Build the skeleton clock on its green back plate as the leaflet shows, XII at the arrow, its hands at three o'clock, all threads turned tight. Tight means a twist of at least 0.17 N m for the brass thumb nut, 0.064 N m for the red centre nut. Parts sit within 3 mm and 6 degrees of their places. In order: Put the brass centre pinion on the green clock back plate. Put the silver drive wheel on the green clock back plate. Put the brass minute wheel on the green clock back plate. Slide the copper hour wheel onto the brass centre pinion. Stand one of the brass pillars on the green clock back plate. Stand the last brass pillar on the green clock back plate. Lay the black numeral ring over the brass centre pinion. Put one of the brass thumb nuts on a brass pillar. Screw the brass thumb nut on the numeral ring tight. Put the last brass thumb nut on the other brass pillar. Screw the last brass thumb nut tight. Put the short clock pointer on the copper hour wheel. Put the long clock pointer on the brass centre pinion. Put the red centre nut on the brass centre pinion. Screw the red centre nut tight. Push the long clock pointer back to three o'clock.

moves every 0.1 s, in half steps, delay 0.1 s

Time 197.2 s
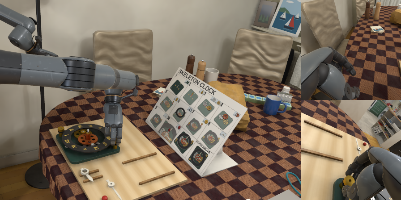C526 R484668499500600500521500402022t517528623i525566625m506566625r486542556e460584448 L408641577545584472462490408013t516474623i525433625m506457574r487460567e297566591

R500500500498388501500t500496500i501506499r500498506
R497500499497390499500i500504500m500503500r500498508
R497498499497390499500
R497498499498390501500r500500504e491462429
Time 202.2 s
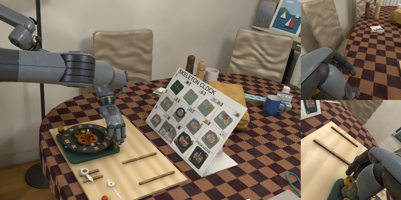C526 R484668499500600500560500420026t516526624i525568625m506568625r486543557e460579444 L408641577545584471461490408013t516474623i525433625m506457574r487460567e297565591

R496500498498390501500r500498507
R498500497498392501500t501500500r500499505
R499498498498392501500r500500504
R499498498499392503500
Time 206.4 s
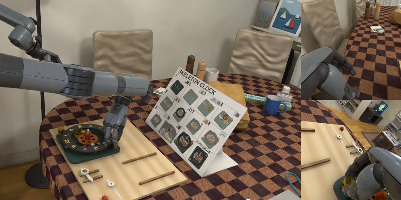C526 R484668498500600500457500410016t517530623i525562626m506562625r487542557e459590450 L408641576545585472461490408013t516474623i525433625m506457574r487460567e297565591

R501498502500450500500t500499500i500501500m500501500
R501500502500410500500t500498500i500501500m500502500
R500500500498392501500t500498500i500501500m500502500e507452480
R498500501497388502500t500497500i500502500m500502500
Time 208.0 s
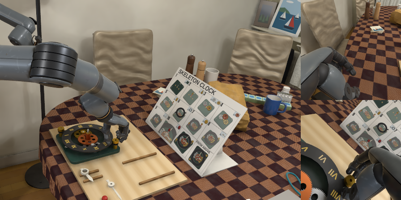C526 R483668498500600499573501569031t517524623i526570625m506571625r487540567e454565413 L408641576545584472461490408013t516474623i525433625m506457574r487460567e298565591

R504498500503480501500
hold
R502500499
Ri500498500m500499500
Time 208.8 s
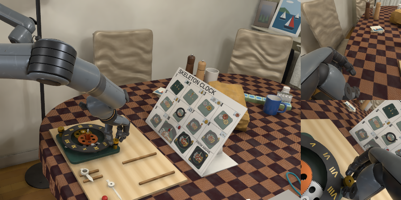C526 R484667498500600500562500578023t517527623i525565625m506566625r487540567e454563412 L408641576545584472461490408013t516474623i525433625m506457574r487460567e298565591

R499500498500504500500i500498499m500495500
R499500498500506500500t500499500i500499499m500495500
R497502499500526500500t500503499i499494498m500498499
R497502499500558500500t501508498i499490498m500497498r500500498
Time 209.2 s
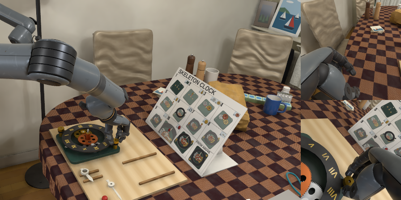C526 R484668498500600500566500575019t517528624i525564625m506562625r487540567e454563412 L408641577545584472462490408013t516474623i525433625m506457574r487460567e298565591

R498500501502580499500t501513497i499489498m500494497r500500497
R500500500502596499500t502513497i499489497m500493497
R500500500501606497500t502515496i499489497m500493497r500500497
R500500500501610497500i499489496r500500497e522524585
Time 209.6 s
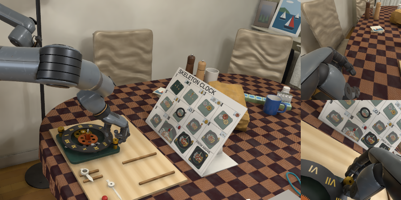C526 R484668498499600501597501523016t516530623i525562625m506562624r487540564e456567417 L408641576545585472462490408013t516474623i525433625m506457574r487460567e298565591

R500500500501610497500r500500497
R501498502499612498500r500500497
R500498500500612500500
R500498500502610499500i499490497r500501497
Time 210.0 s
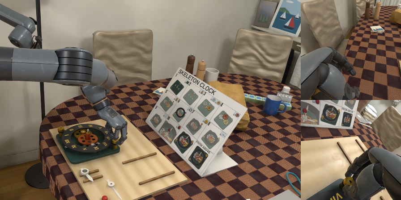C526 R484668498500600500583500444016t516530623i525561625m506562624r487540560e460573434 L408641577545585472462490408013t516474623i525433625m506457574r487460567e298565591

R500498500501610497500
R500498500502608499500
R500500500502608499500t503515496r500501499
R501498502502608499500
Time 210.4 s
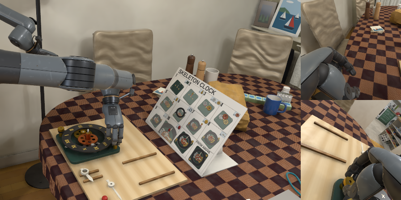C526 R484668498500600500515500401016t516530623i525561625m506562624r487541558e460583446 L408641576545585472461490408013t516474623i525433625m506457574r487460567e298565591

R501498502502600499500
R500500500502562499500r500501499
R500498500502522499500
Rt503512497m500495498
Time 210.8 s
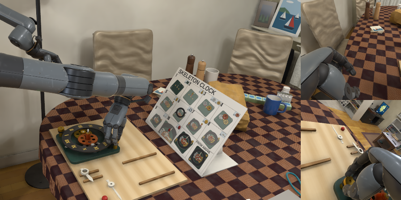C526 R484668498500600500458500409016t516530623i525562625m506562624r486542557e459590450 L408641576545585472461490408013t516474623i525433625m506457574r487460567e298565591

Rt503509497i499491497m500496498
Rt502508498i499493498m500497499
R501498502500498500500t500503499i500498499m500499499
R501498502500488500500t499500500i500501500m500501500
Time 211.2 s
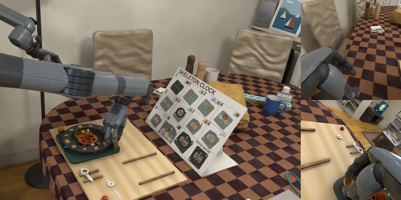C526 R484668498500600500458500409016t516529623i525562625m506562624r486543556e459590450 L408641576545585472461490408013t516474623i525433625m506457574r487460567e298565591

R501500502500450500500t500499500i500501500m500501500
R499500503498412501500t500498500i500501500m500501500
R498498501498394501500t500497500i500501500m500502500
R500500500498390501500t500494500i501506499m500505500r500499502e508450470
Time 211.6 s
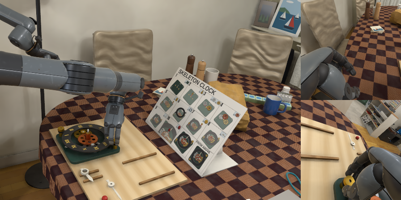C526 R484668499500600500502500400021t516528623i525565626m506565625r486543556e459587449 L408641576545584472462490408013t516474623i525433625m506457574r487460567e297565591

R500500500498390501500i501508498m500507499r500499505
R497500499498390501500t501497500i501505499m500505500r500498506
R497498499498392501500m500502500r500498506
R496500498498392501500i500499500m500499500r500499505
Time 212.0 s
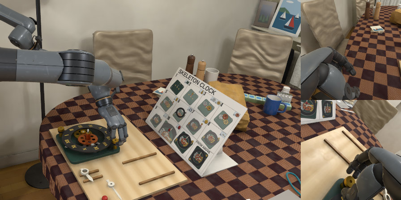C526 R484668499500600500575501434032t517523623i526572624m506571624r487541562e461577440 L408641577545584471461490408013t516474623i525433625m506457574r487460567e297566591

R498500497498390501500i500499500m500499500r500500504
R499500498498390501500
R499500498498392501500
R498500497498394501500
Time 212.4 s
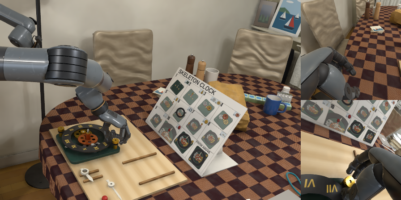C526 R483668499500600500599500510032t517523623i526571624m506571624r487540566e458570424 L408641576545584471461490408013t516474623i525433625m506457574r487460567e297565591

R501498497501410502500e479478445
R502500496501426502500e486476471
R503500498499436503500
R504498500501454502500
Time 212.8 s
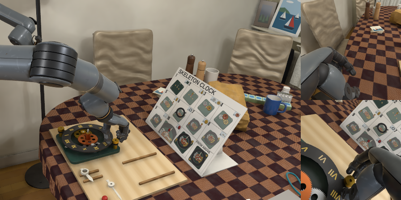C526 R483668498500600499573500569031t517523623i526571624m506571624r487540567e454565413 L408641576545584472461490408013t516474623i525433625m506457574r487460567e298565591

R507498500503480501500
R503500498
hold
hold
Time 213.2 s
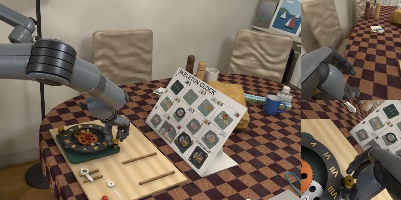C526 R483668498500600500561500579031t517523623i526571624m506571624r487540567e454563412 L408641576545584472461490408013t516474623i525433625m506457574r487460567e298565591

Rt500504500i500496500m500495500
R501500502500502500500
Rt500504500i500496500m500495500
R500500500500502500500t500504500i500496500m500495500
R499500498500504500500i500496500m500495500
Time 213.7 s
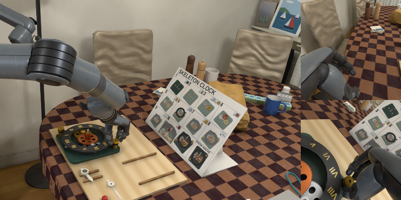C526 R484667498500600500562500578024t517527623i525567624m506566624r487540567e454563412 L408641576545584472461490408013t516474623i525433625m506457574r487460567e297565591

R499500498500506500500t500503500i500496500m500495500
R497502499500526500500t500498500i500496500m500500499
R497502499500558500500t500503499i500499499m500497498
R498500501500580500500t501509498i500496499m500494498r500500498
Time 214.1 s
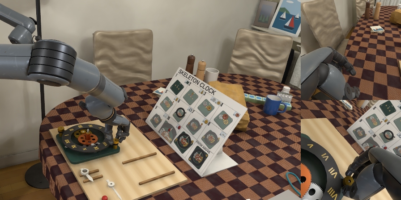C526 R483668498500600500569500572019t517528624i525564625m506563625r487540567e454564412 L408641576545584472462490408013t516474623i525433625m506457574r487460567e297565591

R501500502501596497500t501515496i500494498m500491497r500500497
R501500502501606497500i499493498
R501500502501610497500t501514496m500491497r500500497e522524585
R501500502501610497500r500500497
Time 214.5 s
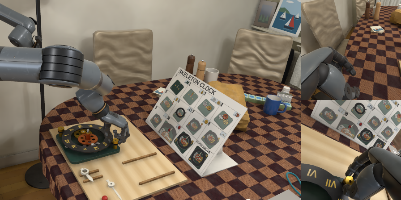C526 R483668498499600501599501513016t517530623i525563624m506563625r487540564e458569421 L408641576545585472462490408013t516474623i525433625m506457574r487460567e297565591

R500498500501612497500
R500498500502610499500r500500497
R502500499500610500500
R502498499500610500500
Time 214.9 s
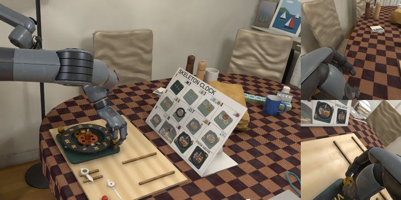C526 R484668498500600501577501436016t517530623i525562624m506562625r487540561e460576437 L408641577545585472462490408013t516474623i525433625m506457574r487460567e298565591

R500498500502610499500r500501498
R500500500501608497500
R500498500502608499500
R500498500502602499500r500501499
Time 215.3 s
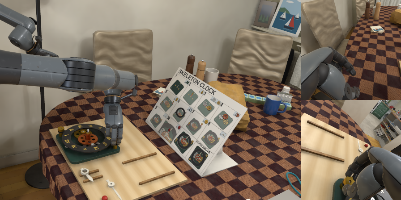C526 R484668498500600500505500400016t517530623i525562624m506562625r487541558e460585448 L408641576545585472462490408013t516474623i525433625m506457574r487460567e298565591

R500500500502564499500
hold
hold
hold
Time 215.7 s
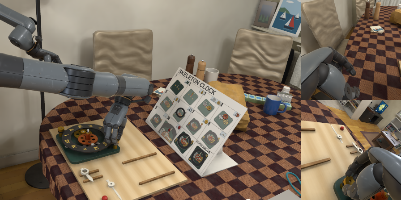C526 R484668498499600500457500410016t517530623i525562624m506562625r487542557e459590450 L408641576545585472461490408013t516474623i525433625m506457574r487460567e298565591

Rt501511497i500495499m500493497
R500498500500488500500t500504499i500498499m500498499
R498498501500450500500t500499500i500501500m500501500
R499498503500412500500t500499500i500501500m500501500
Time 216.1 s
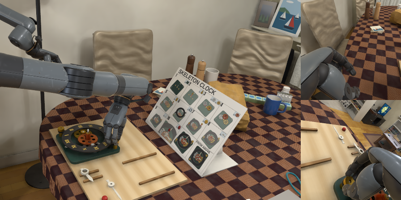C526 R484668498500600500465500406017t517530623i525563624m506563625r487542557e459590450 L408641576545585472461490408013t516474623i525433625m506457574r487460567e298565591

R498498501498394501500t500498500i500502500m500502500
R500500500497390499500t500497500i500502500m500502500
R500500500497390499500t500494500i500505500m500506500r500499501
R497500499497390502500m500506499r500499505e502450452
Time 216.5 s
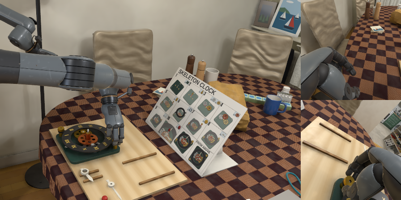C526 R484668499500600501542500409022t517527623i525566624m506566625r487542557e460582445 L408641577545584472462490408013t516474623i525433625m506457574r487460567e297565591

R497500499497392502500t500497500m500504499r500499505
R497500499498392501500r500499506
R497498499498392501500r500499505
R498498497498392501500
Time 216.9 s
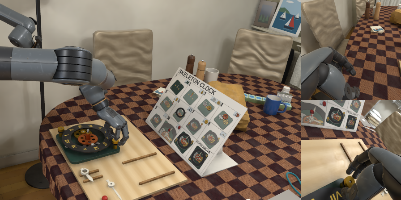C526 R483668499500600500595500470031t517523623i526570625m506571624r487541563e460573433 L408641577545584471461490408013t516474623i525433625m506457574r487460567e297565591

R501500497499390503500r500500502
R501500497499394503500m500499500
R501500497501410502500
R501500497501426502500e484478470
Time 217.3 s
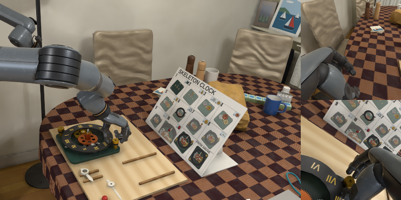C526 R483668498500600499588500547031t517523623i526570625m506571624r487540566e456567416 L408641576545584471461490408013t516474623i525433625m506457574r487460567e297565591

R502500496499434503500
R506498499501454502500
R507498500503482501500
hold
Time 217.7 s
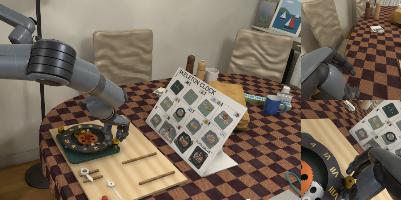C526 R483668498500600500562500579030t517523623i526570625m506570624r487540566e454563412 L408641576545584472461490408013t516474623i525433625m506457574r487460567e297565591

R502500499500500500500
hold
hold
Rt500504500i500495500m500496500
R500500500500502500500
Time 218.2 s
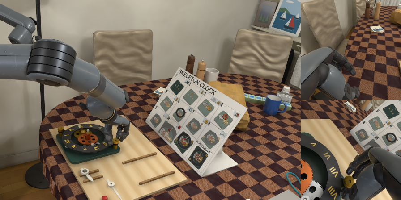C526 R483668498500600500561500579030t517523623i526570625m506570624r487540566e454563412 L408641576545584472461490408013t516474623i525433625m506457574r487460567e297565591

Ri500495500m500495500
R500500500500502500500t500503500i500495500m500495500
R500500500500504500500t500503500i500495500m500495500
R500500500500506500500i500499500m500495500
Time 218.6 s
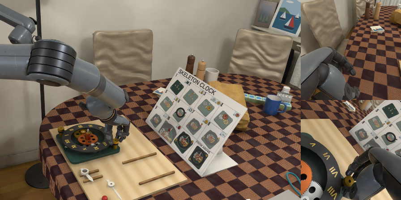C526 R484668498500600500562500578021t517527623i525565625m506565624r487540566e454564412 L408641576545584472462490408013t516474623i525433625m506457574r487460567e297565591

R497502499500526500500t499500500i500498500m500499500
R497502499500558500500t501513496i499492497m500494497r500500499
R498500501502580499500t503525491i499486495m500488494r500500497
R500500500502596499500t504531487i499482493m500484492
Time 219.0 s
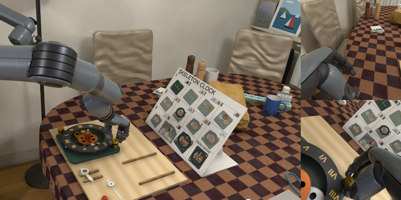C526 R483668498500600500578501563017t516529623i525563625m506563625r487540566e454565413 L408641576545585472462490408013t516474623i525433625m506457574r487460567e297565591

R501498502501606497500r500500497
R501498502501610497500t504530487i499482493m500484492r500500497e522522585
R501498502501610497500m500484493
R501498502501610497500r500500497
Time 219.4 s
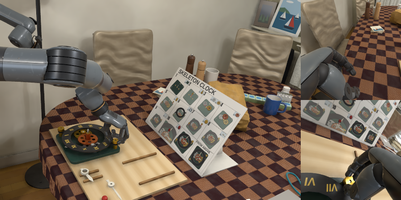C526 R483668498499600501600501492014t516531622i525562624m506562624r487540562e459570425 L408641576545585472462490408013t516474623i525433625m506457574r487460567e297566591

R502498499502610499500t505530487
R502498499502612499500r500501497
R502498499500610500500
R500498500500610500500
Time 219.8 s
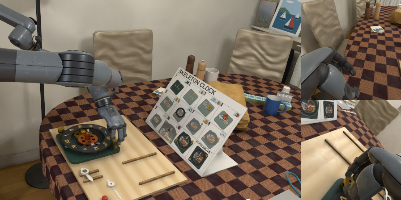C526 R484668498500600501562501422014t516531623i525561624m506562624r487541559e461578441 L408641576545585472462490408013t516474623i525433625m506457574r487460567e297566591

R500498500502608499500r500501499
R500498500503608498500
R500498500501602497500
R500498500500564500500
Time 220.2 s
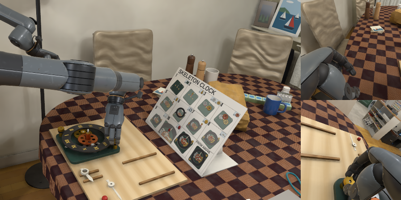C526 R484668498500600500485500401014t516531622i525562624m506562624r487542557e459587449 L408641576545585472461490408013t516474623i525433625m506457574r487460567e297566591

R500498500502522499500
hold
hold
hold
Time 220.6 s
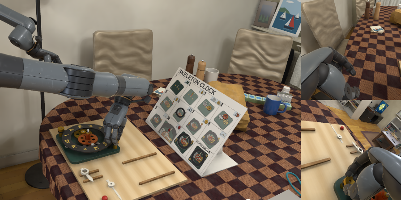C526 R484668498500600500457500410014t516531622i525562624m506562624r487542557e459590450 L408641576545585472461490408013t516474623i525433625m506457574r487460567e297566591

hold
R498496501
R499496503
R499496503t506530487r500501499
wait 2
R499496503500498500500t503516495i499491497m500492496
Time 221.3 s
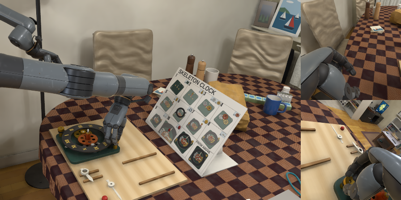C526 R484668498500600500458500409014t516531623i525562624m506562624r486543556e459590450 L408641576545585472461490408013t516474623i525433625m506457574r487460567e297566591

R499496503500488500500t499500500i500499500m500499500r500499501
R499496503500452500500t499499500i500501500m500501500
R499496503498412501500t499498500i500501500m500501500
R498498501498394501500i500501499m500501499
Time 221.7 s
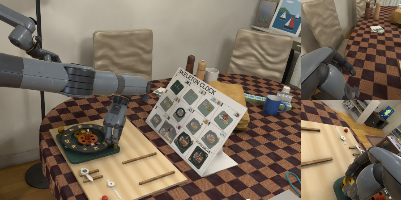C526 R484668498500600500472500404018t516530623i525564625m506564625r487542557e459589450 L408641576545585472461490408013t516474623i525433625m506457574r487460567e297566591

R498498501498390501500t500497499i500501499m500502499
R500498500498388501500t500494500i500505499m500506499r500499503
R498500501498390501500i501506500m500506500r500499505
R497500499497390499500t501497501m500504500r500498506e500456444
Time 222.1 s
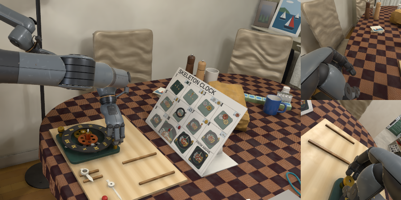C526 R484668499500600501551501414024t516527622i525567624m506567624r487542558e460580443 L408641576545584472462490408013t516474623i525433625m506457574r487460567e297566591

R496500498497390499500i500501500r500499506
R496500498497390502500i500499500m500499500
R498500497498392504500r500500503
R501500497499392503500
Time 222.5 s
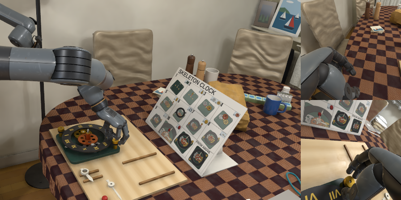C526 R483668499500600500598500480031t517524623i526571624m506571624r487540565e460571429 L408641577545584472462490408013t516474623i525433625m506457574r487460567e298565591

R501500497501394502500
R500500496500410500500e478478443
R501500497500426500500e484476470
R502500499499434503500
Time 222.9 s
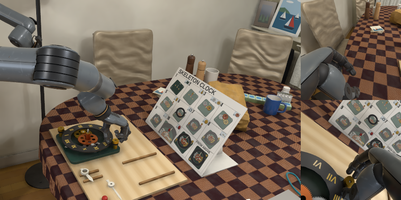C526 R483668498500600499585500553030t517524623i526570624m506570624r487540567e455566414 L408641576545584472461490408013t516474623i525433625m506457574r487460567e298565591

R504498500501454502500
R506498499503480501500
hold
hold
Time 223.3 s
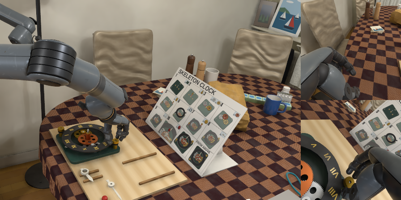C526 R483667498501600500561500579030t517524623i526570624m506570624r487540567e454563411 L408641576545584472461490408013t516474623i525433625m506457574r487460567e297565591

R502500499
hold
Rt500502500i500498500m500497500
R500500500500502500500t500504500i500496500m500495500
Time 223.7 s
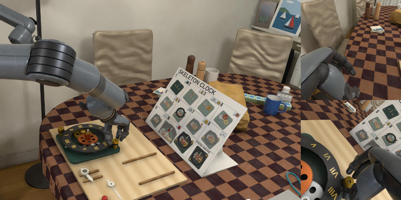C526 R483667498500600500561500579030t517524623i526570624m506570624r487540567e454564411 L408641576545584472462490408013t516474623i525433625m506457574r487460567e297565591

R500500500
R500500500500502500500t500504500i500496500m500495500
Rt500503500i500496500m500495500
R500500500500504500500t500503500i500496500m500495500
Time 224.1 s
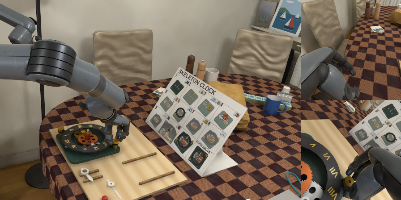C526 R483667498500600500562500578022t517528623i525566624m506565624r487540567e454564411 L408641576545584472461490408013t516474623i525433625m506457574r487460567e297565591

R498500501500514500500t500499500i500496500m500501500
R497502499498542501500t500501500i500501500m500499499
R498502501500570500500t501514496i500495498m500492497r500500498
R501500502501588497500t503526491i499488496m500485494r500500497
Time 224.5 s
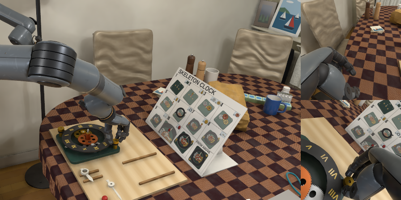C526 R483667498499600500573501568020t517528623i525564625m506565625r487540567e454565412 L408641576545585472462490408013t516474623i525433625m506457574r487460567e297565591

R501498502501602497500t504532486i499484494m500482492
R501498502501610497500r500500497
R501498502501610497500i499484494m500483492r500500497e519524588
R501498502501610497500r500500497
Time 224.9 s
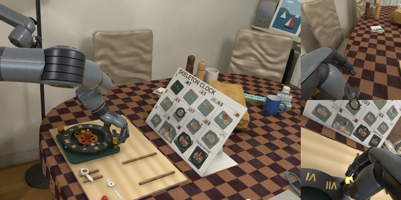C526 R483668498499600500600501503014t517532623i525562624m506562624r487540563e458570423 L408641576545585472462490408013t516474623i525433625m506457574r487460567e297565591

R503498501501610497500r500500497
R503498501502610499500
R502498499502612499500r500501497
R500498500501610497500
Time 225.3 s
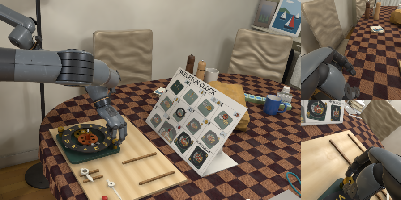C526 R484668499500600500570501429014t517532623i525562624m506562624r487540560e461577439 L408641577545585472462490408013t516474623i525433625m506457574r487460567e297565591

R500498500501610497500
R500498500502610499500r500501499
R500498500502608499500
R500498500502582499500
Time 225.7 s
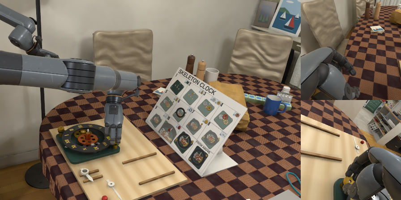C526 R484668498500600500494500400014t517532623i525562624m506563624r487541557e460586449 L408641576545585472462490408013t516474623i525433625m506457574r487460567e297565591

R498498501502540499500
hold
R498498501
hold
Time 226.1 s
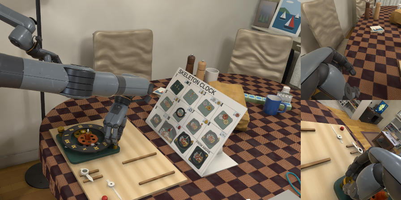C526 R484668498500600500457500410014t517532623i525562624m506562624r487542557e459590450 L408641576545585472461490408013t516474623i525433625m506457574r487460567e297565591

Rt502516495i499492498m500491497
R498498501500496500500t500499500i500499500m500499500
R498498501500470500500i500501500m500501500
R498498501500428500500t500499500i500501500m500501500
R498498501498398501500t499499500i500502500m500502500
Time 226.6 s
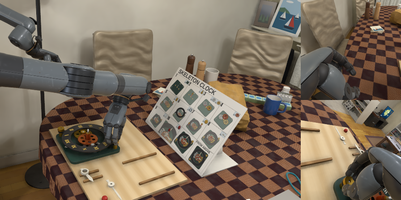C526 R484668498500600500472500404018t517530623i525565625m506564625r487542557e459590450 L408641576545585472461490408013t516474623i525433625m506457574r487460567e297565591

R500498500498390501500t499498500i500502500m500503500
R500500500498390501500t499494500i501506499m500506499r500499504
R498500501498390501500t500494500i501506500m500506499r500499505
R497500499498390501500i500503500m500503499r500499505
